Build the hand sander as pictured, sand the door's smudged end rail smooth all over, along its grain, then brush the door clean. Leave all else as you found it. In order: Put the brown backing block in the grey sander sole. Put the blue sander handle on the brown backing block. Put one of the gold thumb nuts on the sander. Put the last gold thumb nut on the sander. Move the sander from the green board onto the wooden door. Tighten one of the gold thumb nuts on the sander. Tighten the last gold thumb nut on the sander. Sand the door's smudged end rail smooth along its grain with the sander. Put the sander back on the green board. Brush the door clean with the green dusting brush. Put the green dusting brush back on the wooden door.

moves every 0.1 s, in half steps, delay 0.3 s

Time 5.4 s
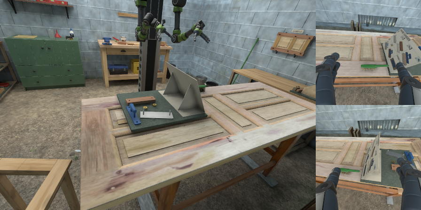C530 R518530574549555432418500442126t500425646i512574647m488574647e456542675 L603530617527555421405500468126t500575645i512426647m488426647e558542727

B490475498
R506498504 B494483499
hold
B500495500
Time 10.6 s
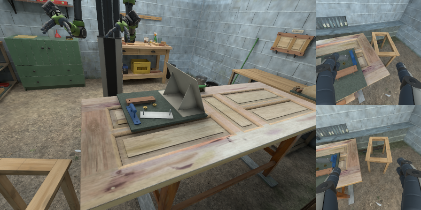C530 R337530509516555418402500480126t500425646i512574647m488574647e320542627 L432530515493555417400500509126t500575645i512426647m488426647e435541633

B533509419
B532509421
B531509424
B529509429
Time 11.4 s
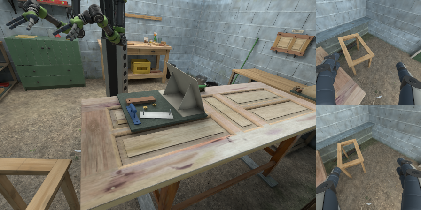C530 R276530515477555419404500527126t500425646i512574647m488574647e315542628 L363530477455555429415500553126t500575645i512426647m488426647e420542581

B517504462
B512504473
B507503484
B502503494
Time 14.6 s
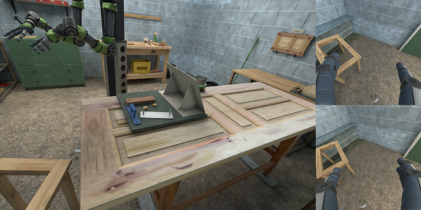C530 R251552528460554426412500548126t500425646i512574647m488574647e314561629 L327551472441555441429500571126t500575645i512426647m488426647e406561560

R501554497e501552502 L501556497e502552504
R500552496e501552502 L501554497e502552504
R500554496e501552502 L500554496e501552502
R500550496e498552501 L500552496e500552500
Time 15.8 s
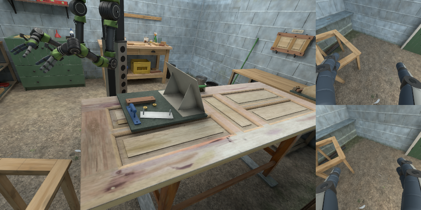C530 R251579528460554426412500548126t500425646i512574647m488574647e314589629 L327578472441555441429500571126t500575645i512426647m488426647e406589560

R501542497e496552497 L500542496e498552496
R501530497e495542498 L500532496e496542497
R499518498e497526499 L500520496e497526499
hold
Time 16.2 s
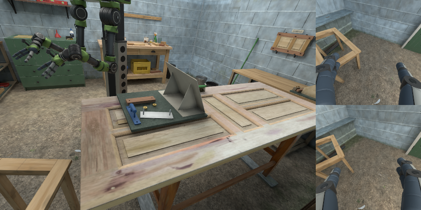C530 R251588528460554426412500548126t500425646i512574647m488574647e314598629 L327587472441555441429500571126t500575645i512426647m488426647e406598560

hold
R501504497
hold
hold
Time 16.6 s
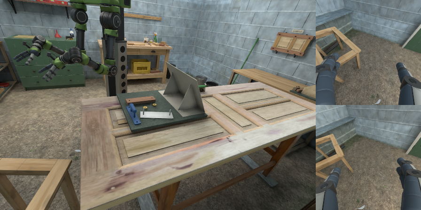C530 R251591528460554426412500548126t500425646i512574647m488574647e313603628 L327591472441555441429500570126t500575645i512426647m488426647e405603559

L504504498t500499500i500501500m500501500
L515506499504494500500t500491500i500509500m500509500
L530506499511488499500t500488500i500512500m500512500
L552508497517480499500t500489500i500511500m500511500
L568510499521476499500t500489500i500511500m500511500
L587514501527468501500t500489500i500511500m500511500
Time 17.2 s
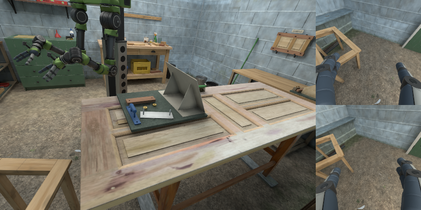C530 R251591528460554426412500548126t500425646i512574647m488574647e313603628 L328591472441555441429500570126t500573646i512428647m488428647e406603560

L602514500531460501500t500489500i500511500m500511500
L621516502535452499500t500497500i500502500m500502500
L634518503539446499500t500486500i500510500m500510500
L642520506539440499500t500499500i500500499m500500499
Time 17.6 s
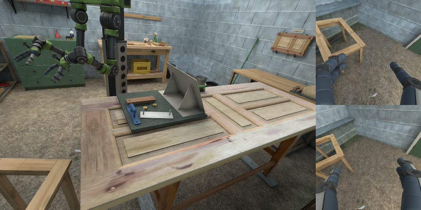C530 R251591528460554426412500548126t500425646i512574647m488574647e313603628 L339593472450562440420492559098t500558646i512443647m488443647e408603564

L647520507539436499500t500488500i500510500m500510500
L648522509538434500500t500503500i500499500m500499500
L651522510538432500500t500502499
L649522511535430499500
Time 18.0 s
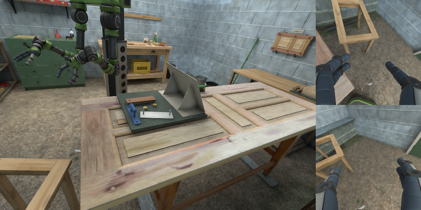C530 R251591528460554426412500548126t500425646i512574647m488574647e313603628 L362595473468575443406482529078t500547646i512452647m488452647e411604570

L650522513532430498500
L651524515530428499500t500501500
L651524515529428500500
L652524516526426499500
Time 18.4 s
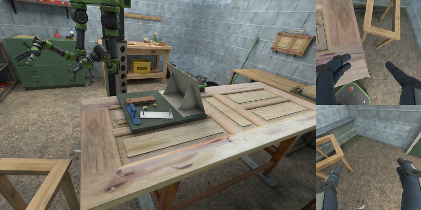C530 R251591528460554426412500548126t500425646i512574647m488574647e313603628 L388599476488587452403479486080t500549645i512451647m488451647e410604575

L650524517523426498500
L651524519521426499500
L652524521520426500500
L653524523517426499500
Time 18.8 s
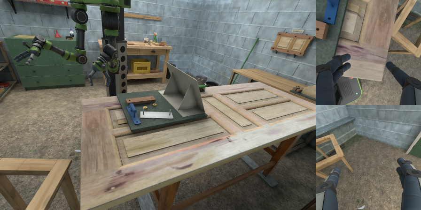C530 R251591528460554426412500548126t500425646i512574647m488574647e313603628 L414602480505594467419485444082t500550645i512451647m488451647e410604575

L652526525514426498500
L647524525513428498500
L641524526510432498500
L634522525508436498500
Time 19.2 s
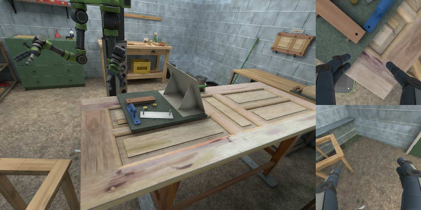C530 R251591528460554426412500548126t500425646i512574647m488574647e313603628 L441606485515597483451493413082t500550645i512451647m488451647e410604571

L622520524505442497500
L612518522503446496500
L601518521503452496500
L590516517503458496500
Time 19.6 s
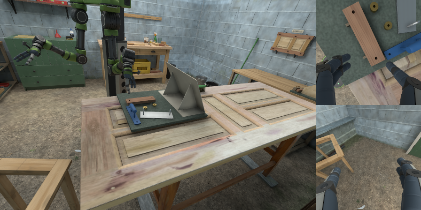C530 R251591528460554426412500548126t500425646i512574647m488574647e313603628 L465610490519598497490499400082t500550645i512451647m488451647e414604566

L578514516503464496500
L568512512501470497500
L557510513501474497500
L546508509499480498500
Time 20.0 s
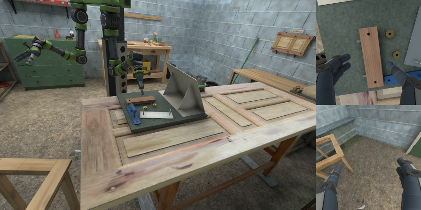C530 R251591528460554426412500548126t500425646i512574647m488574647e313603628 L483613495519598504521500402082t500550645i512451647m488451647e419603562

L534508506499484498500
L521506501500490500500
hold
L504502498
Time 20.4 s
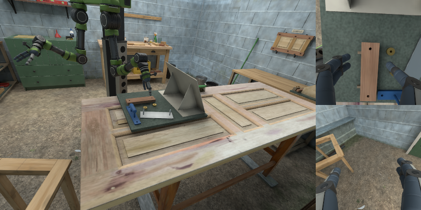C530 R251591528460554426412500548126t500425646i512574647m488574647e313603628 L494614498519598508537500407082t500550645i512451647m488451647e422602560

hold
hold
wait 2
L499506494
L498506492
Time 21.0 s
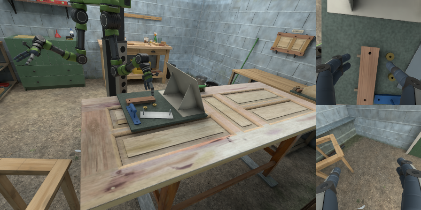C530 R251591528460554426412500548126t500425646i512574647m488574647e313603628 L496614498519598508541500409082t500550645i512451647m488451647e423602559

hold
L500504496
hold
hold
L487508491
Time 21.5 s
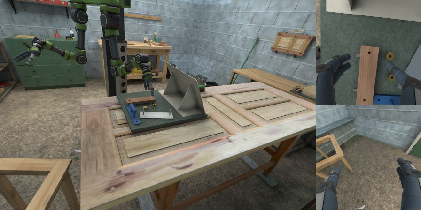C530 R251591528460554426412500548126t500425646i512574647m488574647e313603628 L496615498519598508541500409082t500550645i512451647m488451647e423602559

L473514484
L458520478
L450524473500502500500
L447526472
L447526472
L453528476
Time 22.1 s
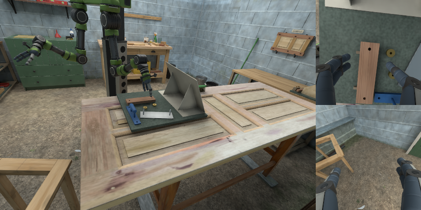C530 R251591528460554426412500548126t500425646i512574647m488574647e313603628 L492616496519598508541500409082t500550645i512451647m488451647e421603560

L461530479500502500500
L475534485
L487538491
L496536495
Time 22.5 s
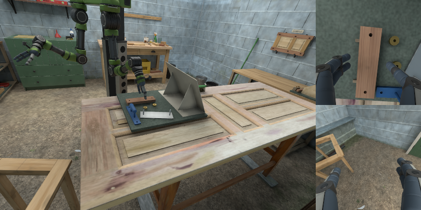C530 R251591528460554426412500548126t500425646i512574647m488574647e313603628 L483621491519598508540500408082t500550645i512451647m488451647e417603563

L501532497t500496500i500504500m500504500
L502526499t500495500
L504522498t500495500i500504500m500504500
L502514499t500496500i500505500m500505500
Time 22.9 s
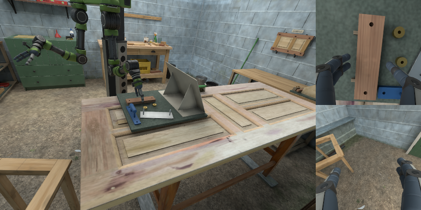C530 R251591528460554426412500548126t500425646i512574647m488574647e313603628 L480626490519598508539500408082t500550645i512451647m488451647e415603565

Lt500493500i500505500m500505500
Lt500498500i500503500m500503500
Lt500493500i500505500m500505500
Lt500484497i500513498m500513498
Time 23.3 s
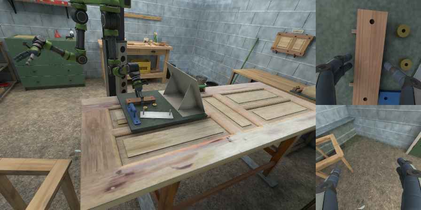C530 R251591528460554426412500548126t500425646i512574647m488574647e313603628 L480630490519598508539500408073t500545645i512455647m488455647e414604566

Lt500495500i500507500m500507500
Lt500501500i500505500m500505500
Lt500490498i500508499m500508499
Lt500476494i500517497m500517497
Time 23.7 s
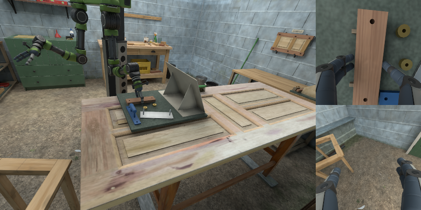C530 R251591528460554426412500548126t500425646i512574647m488574647e313603628 L480630490519598508539500408059t500538645i512462647m488462647e414604566

Lt500465488i500523494m500523494
Lt500468489i500524494
Lt500468490i500525494m500525494
Lt500470491
Li500525494m500525494
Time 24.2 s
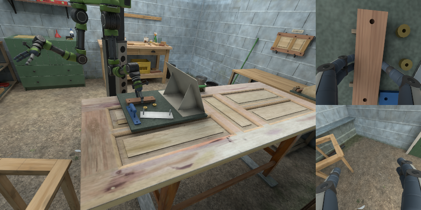C530 R251591528460554426412500548126t500425646i512574647m488574647e313603628 L480630490519598508539500408054t500535644i512464646m488464646e414604566

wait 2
L501492497
L501482497t500471491i500524494m500524494
L501468497
L503460496
L511452490500502500500
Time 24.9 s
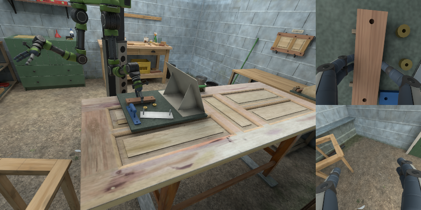C530 R251591528460554426412500548126t500425646i512574647m488574647e313603628 L480629490519598508539500408053t500534644i512464646m488464646e414604566

L524450480500506500500
L543454469500510500500
L558462459503514501500
L570466451503518501500
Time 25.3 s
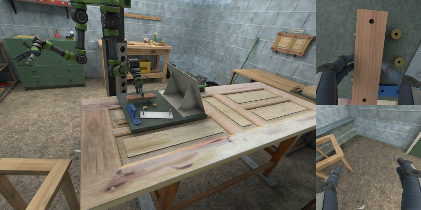C530 R251591528460554426412500548126t500425646i512574647m488574647e313603628 L481622489519598508539500408053t500534644i512464646m488464646e416603563

L575470449500520500500
L573472450500520500500
L569476454500518500500
L562478457500516500500
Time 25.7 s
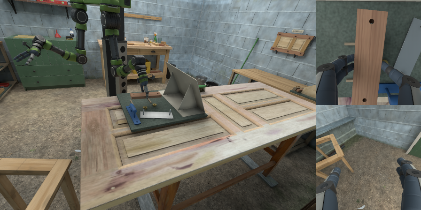C530 R251591528460554426412500548126t500425646i512574647m488574647e313603628 L491615483520598507530501405053t500534644i512464646m488464646e425601554

L556480460499514498500
L550482465499514498500
L545484470500512500500
L538486473500510500500
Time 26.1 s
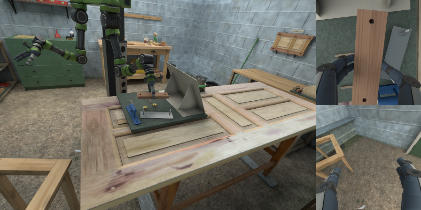C530 R251591528460554426412500548126t500425646i512574647m488574647e313603628 L503610475520598505520501402053t500534644i512464646m488464646e435597545

L531488476500508500500
L525492482500508500500
L520494486
hold
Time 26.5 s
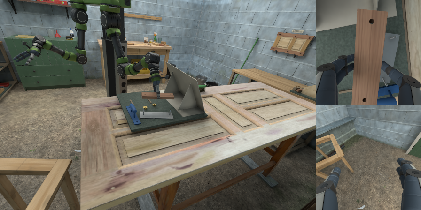C530 R251591528460554426412500548126t500425646i512574647m488574647e313603628 L511607470520598503513501401053t500534644i512464646m488464646e442593539

hold
hold
L501502497
hold
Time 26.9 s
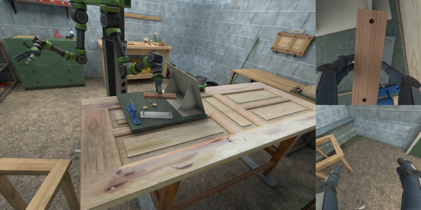C530 R251591528460554426412500548126t500425646i512574647m488574647e313603628 L514606468520598503510501401053t500534644i512464646m488464646e445590537

hold
L498508486
L496514473499502498500
L492520460
L492524455
L491526453
L492526455
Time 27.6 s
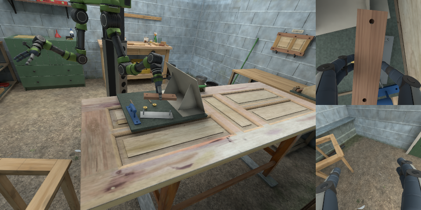C530 R251591528460554426412500548126t500425646i512574647m488574647e313603628 L514607466521598502510500400053t500534644i512464646m488464646e445590536

R501502497 L491522458501500497500
L493520461
L493520466
L493520468t500472492
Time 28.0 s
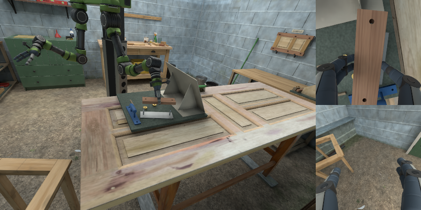C530 R251591528460554426412500548126t500425646i512574647m488574647e313603628 L512611459521598502509500400053t500534644i512464646m488464646e445589533

L495516471
L497514475
L498516481
L498518487
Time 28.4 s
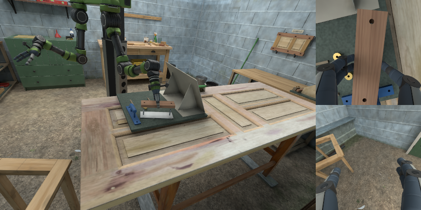C530 R251591528460554426412500548126t500425646i512574647m488574647e313603628 L511615453522597503509501400053t500534644i512464646m488464646e444588531

L498516492
L500514496
L498512496
L499510498
